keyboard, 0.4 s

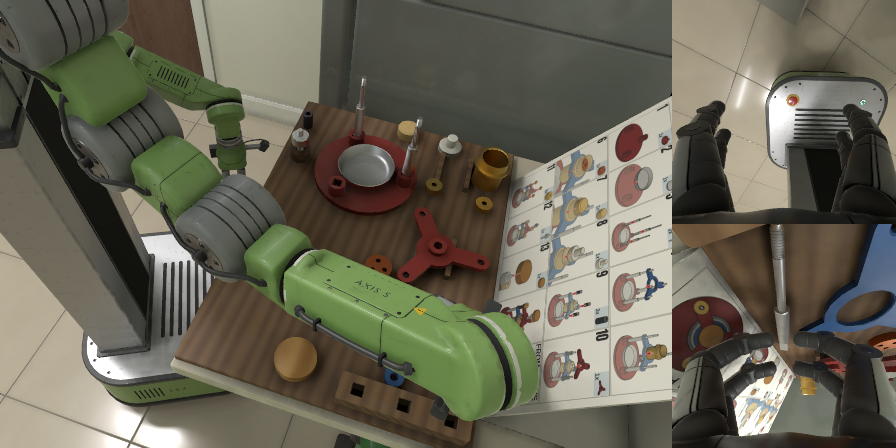R 218 622 274, 28 83 48, -87 0 49, 18, tips 18 -17 131, 18 17 131, -18 17 131, -18 -17 131. L -197 1000 836, 0 100 0, 16 0 -99, 126, tips 18 74 147, 18 -74 147, -18 -74 147, -18 74 147. Base. Camera 1526, 5 81 58, 100 -6 0

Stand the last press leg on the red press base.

R> d1 f18 x1
